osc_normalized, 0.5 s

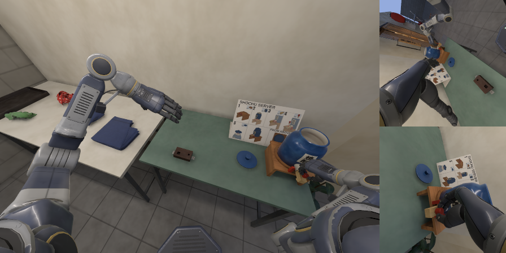R 341 -566 195, 15 -29 -95, 91 41 2, 12, tips 16 31 124, 24 59 125, 6 57 125, -10 43 56, -22 42 51. L 509 95 447, 41 -19 -89, 47 88 3, 96, tips 15 32 111, 21 -125 112, 4 -126 112, -12 -126 109, -29 -120 89. Base. Camera 114 -4 786, 69 -3 -72, -4 -100 0

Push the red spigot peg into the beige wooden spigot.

[-0.001, 0.001, -0.048, -0.032, 0.015, 0.000, 1.00, 0.000, 0.000, 0.000, 0.000, 0.000, 0.000, 0.000, 0.000, 0.000, 0.000, 0.000, 0.000, 0.000, 0.000, 0.000, 0.000, 0.000, 0.000, 0.000, 0.000, 0.000, -1.00, 0.000, 0.000, 0.000, 0.000, 0.000, 0.000, 0.000, 0.000, 0.000, 0.000, 0.000, 0.000, 0.000, 0.000, 0.000, 0.000, 0.000, 0.000]
